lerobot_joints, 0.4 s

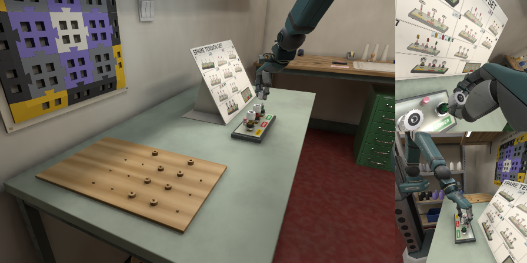R joints 58 44 94 5 0, 412 -535 107, 0 0 -100, 53 -85 0, 21, tips 15 28 125, 24 65 126, 6 64 125. Torso joints 655. Base. Camera 316 395 375, 32 -85 -42, -93 -36 0
{"j1.pos": 58.0, "j2.pos": 44.2, "j3.pos": 94.1, "j4.pos": 4.9, "j5.pos": 0.1, "grip.pos": 22, "thumb_x.pos": 14.9, "thumb_y.pos": 28.0, "thumb_z.pos": 124.5, "index_x.pos": 23.8, "index_y.pos": 64.5, "index_z.pos": 126.1, "middle_x.pos": 6.2, "middle_y.pos": 64.3, "middle_z.pos": 124.7, "t1.pos": 654.9, "forward.pos": 0.0, "left.pos": 0.0, "turn_left.pos": 0.0}

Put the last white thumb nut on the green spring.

{"j1.pos": 58.2, "j2.pos": 44.7, "j3.pos": 94.0, "j4.pos": 4.5, "j5.pos": -0.1, "grip.pos": 7, "thumb_x.pos": 16.7, "thumb_y.pos": 41.7, "thumb_z.pos": 121.2, "index_x.pos": 22.4, "index_y.pos": 55.4, "index_z.pos": 123.6, "middle_x.pos": 6.0, "middle_y.pos": 59.5, "middle_z.pos": 122.9, "t1.pos": 654.9, "forward.pos": 0.0, "left.pos": 0.0, "turn_left.pos": 0.0}
